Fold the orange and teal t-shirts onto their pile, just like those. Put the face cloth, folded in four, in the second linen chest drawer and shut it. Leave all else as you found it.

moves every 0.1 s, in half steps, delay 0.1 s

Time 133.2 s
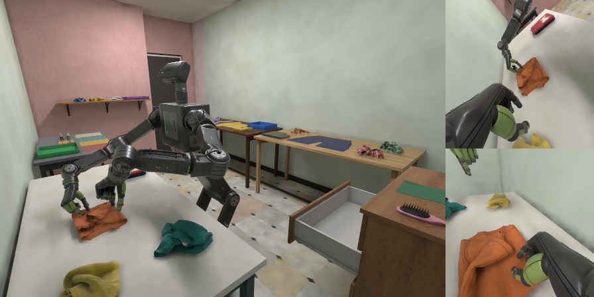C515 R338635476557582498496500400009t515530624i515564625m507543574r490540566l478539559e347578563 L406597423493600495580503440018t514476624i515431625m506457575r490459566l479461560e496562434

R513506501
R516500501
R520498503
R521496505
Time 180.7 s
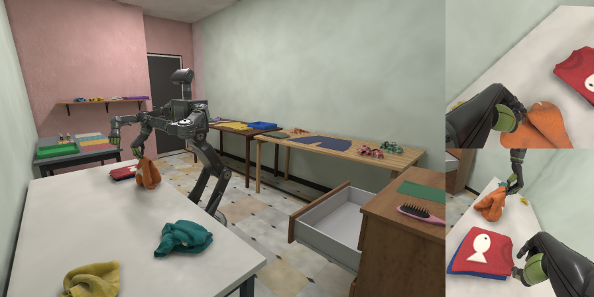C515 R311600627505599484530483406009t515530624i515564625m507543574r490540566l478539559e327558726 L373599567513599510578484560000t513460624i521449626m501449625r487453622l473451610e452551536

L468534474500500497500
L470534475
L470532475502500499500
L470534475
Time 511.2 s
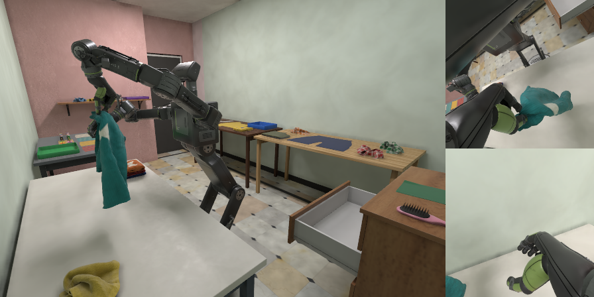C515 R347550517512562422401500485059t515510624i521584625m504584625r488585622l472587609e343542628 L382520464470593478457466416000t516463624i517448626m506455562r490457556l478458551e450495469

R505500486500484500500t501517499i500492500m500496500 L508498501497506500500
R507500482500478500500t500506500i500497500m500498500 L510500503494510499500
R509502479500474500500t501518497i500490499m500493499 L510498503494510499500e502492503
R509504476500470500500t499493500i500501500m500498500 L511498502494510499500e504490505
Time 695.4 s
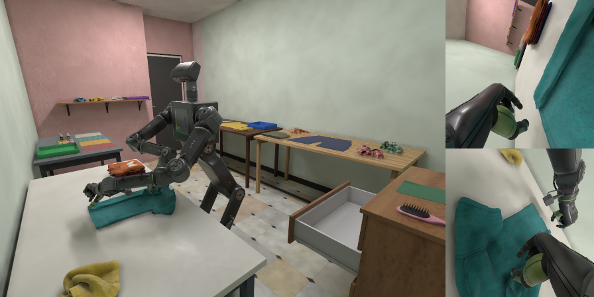C515 R409633520489597521440511421012t515527624i515566625m507543575r490540566l478539559e366575573 L341629485439579495548532418013t515473624i515434626m506456575r490460566l479461560e453583472

R484460499492480486500 L538476484507482485500
R482460499492480486500 L544476483507480485500
R482464499493476490500 L549478482507480485500
R480466497494474495500 L553478481508482484500
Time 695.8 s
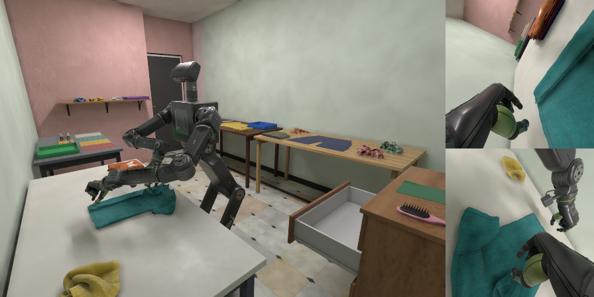C515 R406625519496599514454511412012t515527624i515566625m507543575r490540566l478539559e358571581 L350625480449585490562529427013t515473624i515434626m506456575r490460566l479461560e461577463

R478468497493474498500 L556476479508482484500
R473470497493474498500 L561478478507482485500
R469472498494474499500 L563478478505482486500
R466472500494474499500 L566478479507482485500
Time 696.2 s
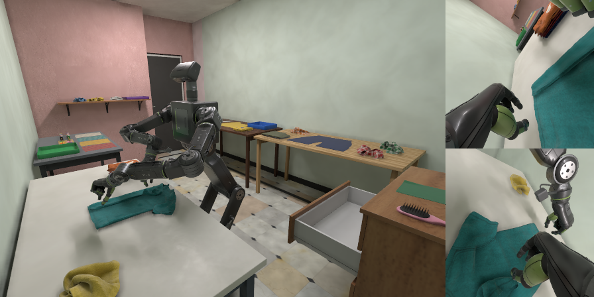C515 R401619518497600509472508404012t515527624i515566625m507543575r490540566l478539559e351564589 L362621475460591489574525438013t515473624i515434626m506456575r490460566l479461560e472570456

R463472500496476498500 L566478479507482485500e550468481
R462474498496476498500 L565478477506484488500
R459474498494476499500 L567480476506486488500
R460476500496478501500e483462535 L568482478505486486500
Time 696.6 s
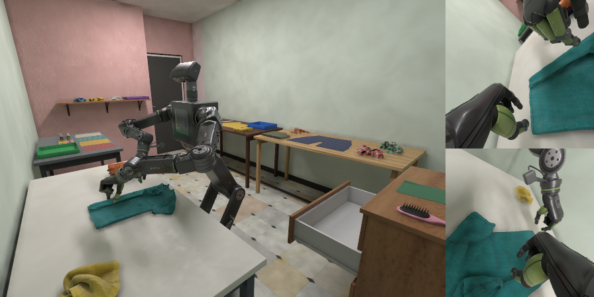C515 R393613517497600505491505400012t515527624i515566625m507543575r490540566l478539559e346557597 L377616470471595488584520449013t515473624i515434626m506456575r490460566l479461560e484563452

R458478501497480500500 L566482479505486486500
R460480500496480498500 L565482480505486489500
R460480500496482498500 L563482481505488489500
R463480500497482500500 L559484482505488489500
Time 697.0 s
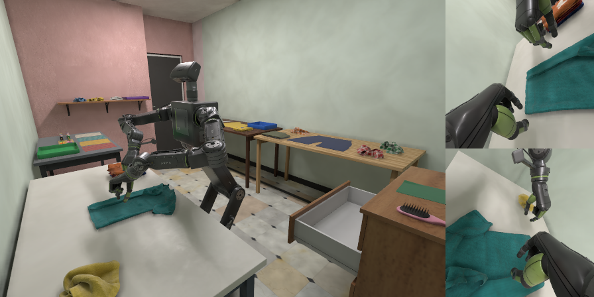C515 R384609516497600501507501400012t515527624i515566625m507543575r490540566l478539559e343550605 L392613464481598490590514459013t515473624i515434626m506456575r490460566l479461560e496558451

R463482500496484501500 L556484481504488492500
R467484499496486501500 L548486485502492493500
R481490501497492500500 L530490490501496494500
R494496502 L509496499500498497500
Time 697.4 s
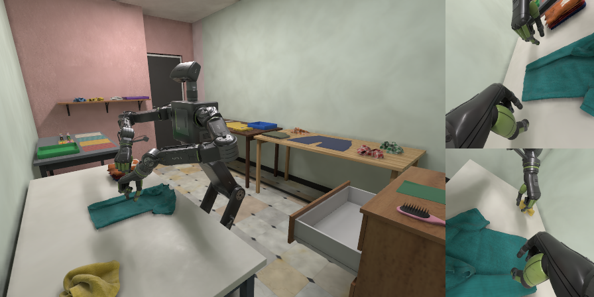C515 R376605516497600498519499402012t515527624i515566625m507543575r490540566l478539559e342545609 L404610460487599491594509467013t515473624i515434626m506456575r490460566l479461560e506553451

hold
L500498503
R504500505t500497500i499504500 L502498503
R519510519497498500500 L510502507502496499500
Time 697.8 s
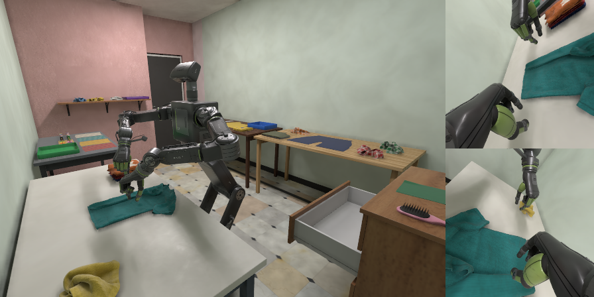C515 R375605515497600498520498402012t515527624i515566625m507543575r490540566l478539559e342545610 L405610460489599491594508468013t515473624i515434626m506456575r490460566l479461560e507552452

R534520532493496498500i500503500 L518506514503492498500
R543528543492496496500 L524510519504490495500
R546532546492496496500 L527512520504490495500
R549536546489496495500e510536537 L530514520504490495500
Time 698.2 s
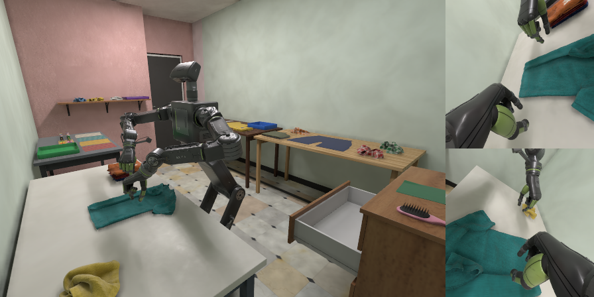C515 R382609521499600494522494403017t515525624i515569625m507543575r490540566l478539559e342549615 L408612462491599493596507473013t515473624i515434626m506456575r490460566l479461560e509552452

R549538543489496495500 L531514519505488494500
R548538542489494495500 L533516521505486494500
R543540538488494494500 L535516521505486494500
R536538533486494495500 L538516524505486494500
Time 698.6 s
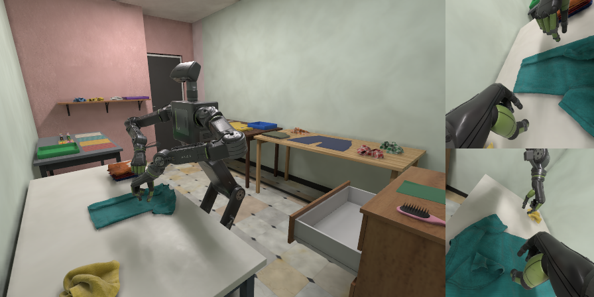C515 R392617529503599486525486404017t515525624i515570625m507543575r490540566l478539559e345558624 L415615466496600496598503482013t515473624i515434626m506456575r490460566l479461560e514551453

R528538529486496495500 L535516524504486492500
R521536522489496495500 L535518524504486492500
R515534514492496496500 L537516523505486494500
R511530509494496499500 L535516521505486494500
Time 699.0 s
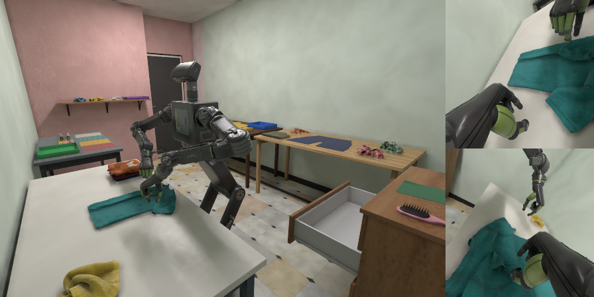C515 R399625535507597477528476407017t515525624i515570625m507543575r490540566l478539559e350567632 L423619471502600499600498492013t515473624i515434626m506456575r490460566l479461560e518549455

R512528506494496499500 L533516521505488494500
R510524503494498499500 L531514519505488494500
R507520502496498498500 L527512517504488495500
R504520502496498498500 L525510517504490495500
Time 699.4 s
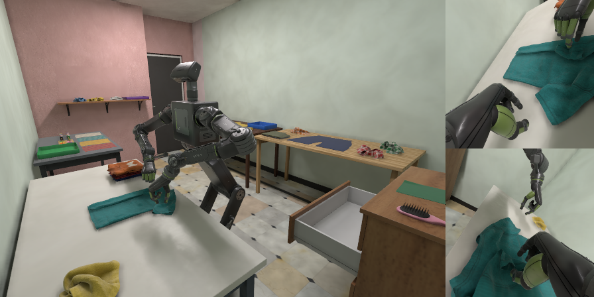C515 R401632536509596473530472409017t515525624i515570625m507543575r490540566l478539559e353571634 L431623475506600504600494502013t515473624i515434626m506456575r490460566l479461560e522548456

R506516501 L521508515502492496500
R504508502497498500500 L514504509
hold
hold
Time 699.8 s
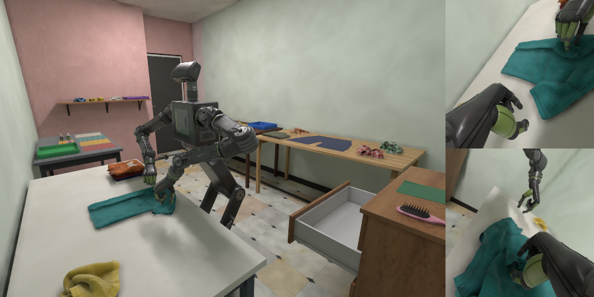C515 R402635536510595471531469410017t515525624i515570625m507543575r490540566l478539559e354573635 L435625477508599506599491508013t515473624i515434626m506456575r490460566l479461560e524547457

hold
hold
hold
L498500501
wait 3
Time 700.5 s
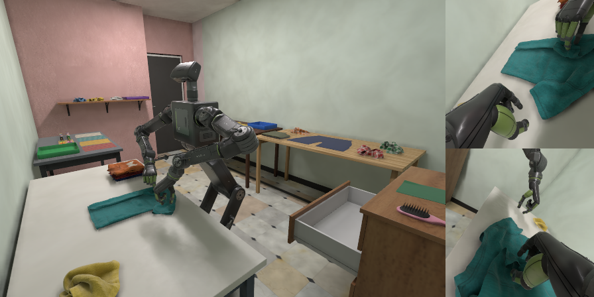C515 R402635536510595471531469410017t515525624i515570625m507543575r490540566l478539559e354573635 L435625477508599506599491508013t515473624i515434626m506456575r490460566l479461560e523547457

R504506502500502500500
R510512503
R508508504
hold
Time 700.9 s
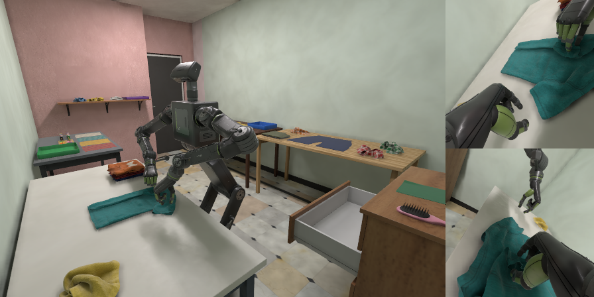C515 R404637536510595471530469410017t515525624i515570625m507543575r490540566l478539559e355575635 L435625477508599506599491508013t515473624i515434626m506456575r490460566l479461560e523547457

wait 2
R501498502498500501500t501505500i500496500
R502500499
hold
R502498499t500504500i500496500
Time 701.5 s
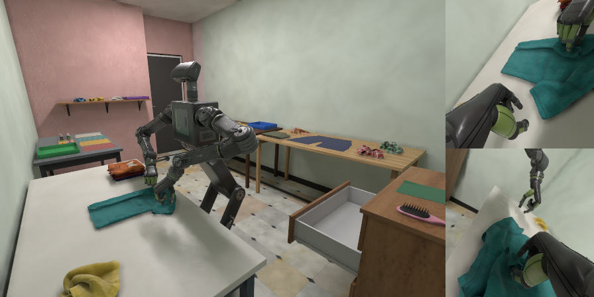C515 R404637536510595470530469410012t515528624i515567625m507543575r490540566l478539559e356576635 L435625477508599506599491508013t515473624i515434626m506456575r490460566l479461560e523547457

Ri500496500
R502498499t500503500i500496500
Rt500503500i500496500
Rt499503500i500496500
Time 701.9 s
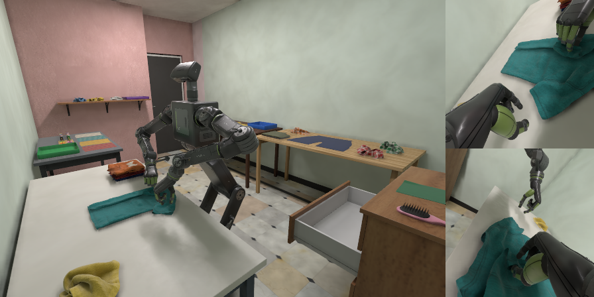C515 R404637535510595470530469410006t515532624i516563625m507543575r490540566l478539559e356576634 L435625477508599506599491508013t515473624i515434626m506456575r490460566l479461560e523547457

Rt499503500i500496500
Rt500504500i501495500
Rt500504500i500495500
Rt500504500i500495500
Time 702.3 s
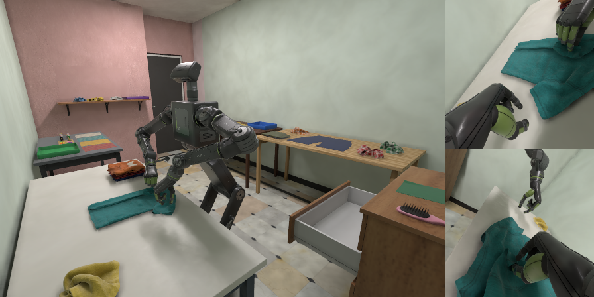C515 R404637535510595470530469410000t515536624i516558625m507543575r490540566l478539559e356576634 L435625477508599506599491508013t515473624i515434626m506456575r490460566l479461560e523547457

Rt500504500i501495500
Rt500504500i501495499
Rt500505500i501494499
Rt500506500i501494498
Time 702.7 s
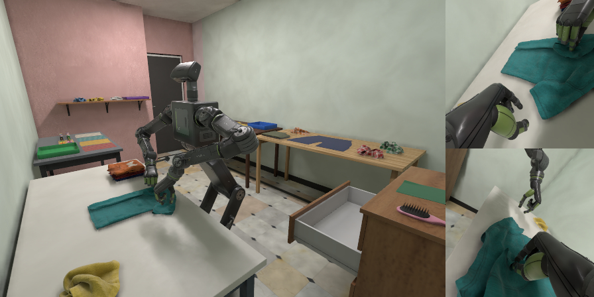C515 R404637535510595470530469410000t515539625i517553626m507543575r490540566l478539559e356576634 L435625477508599506599491508013t515473624i515434626m506456575r490460566l479461560e523547457

Rt500507499
Rt501509497i501491497m500500499
Rt503524490i504477490m500500497r500500497l500500498
Rt505536480i507464480l501500497
Rt506540477i509461476m500500497r500500497
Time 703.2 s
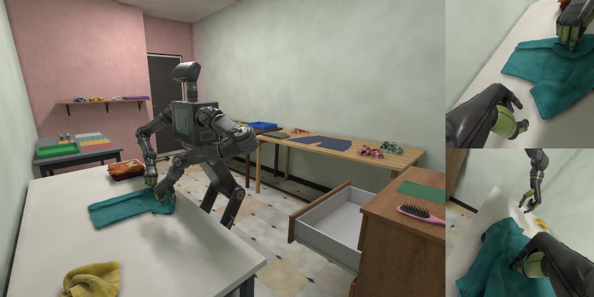C515 R404637535510595470530469410000t515541625i516553626m507543573r490540566l478539559e356576634 L435625477508599506599491508013t515473624i515434626m506456575r490460566l479461560e523547457

Rm500500497r500500497l501501497
R502488496507500502500m500500497r500500497
R506478488518502507500m500500497r500500497l500500498
R507474480526504508500m500500497r500500497l500500498
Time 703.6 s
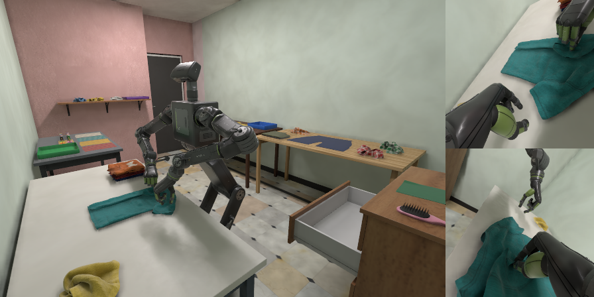C515 R404636535509596472530471409000t514542625i517552626m507544569r490540561l479540555e355576633 L435625477508599506599491508013t515473624i515434626m506456575r490460566l479461560e523547457

R508476477530504508500m500500497l500500498e474476417
R508480474531504509500m500500497r500501498l500501498e479474404
R510488470534504510500m500500497r499501498
R512498469537506510500m500501498l500501499
